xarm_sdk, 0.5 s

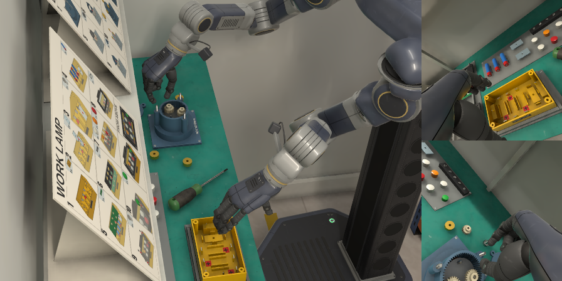R 511 -216 911, 0 1 -100, 97 25 1, 13, tips 15 28 124, 15 66 125, 6 44 72, -10 41 65, -22 39 60. L 425 247 939, 0 0 -100, -100 0 0, 96, tips 15 12 123, 21 -106 124, 4 -106 125, -13 -107 122, -28 -104 102. Base. Camera 794 1168 2146, -21 -68 -70, -96 27 3
right.set_servo_cartesian([510.9, -215.5, 911.2, 179.6, -0.7, 104.3])
right.set_gripper_position(111)
right.move_thumb(14.6, 27.6, 124.1)
right.move_index(15.1, 66.4, 125.3)
right.move_middle(6.3, 43.9, 71.8)
right.move_ring(-10.2, 41.0, 65.1)
right.move_little(-21.6, 38.7, 59.7)
left.set_servo_cartesian([425.4, 246.9, 939.3, 180.0, -0.1, -90.0])
left.set_gripper_position(850)
left.move_thumb(15.1, 12.0, 123.1)
left.move_index(21.1, -105.7, 124.2)
left.move_middle(4.0, -106.2, 125.3)
left.move_ring(-12.5, -106.9, 121.5)
left.move_little(-28.1, -104.4, 102.2)
base.move(0.0, 0.0, 0.0)

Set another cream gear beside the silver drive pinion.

right.set_servo_cartesian([482.8, -234.8, 905.9, 180.3, 0.1, 112.5])
right.set_gripper_position(110)
right.move_thumb(14.8, 27.9, 124.2)
right.move_index(14.8, 65.3, 125.2)
right.move_middle(6.2, 44.0, 73.1)
right.move_ring(-10.2, 40.0, 65.8)
right.move_little(-21.4, 38.8, 59.3)
left.set_servo_cartesian([425.6, 247.1, 939.1, 180.0, -0.1, -90.0])
base.move(0.1, 0.0, 0.0)
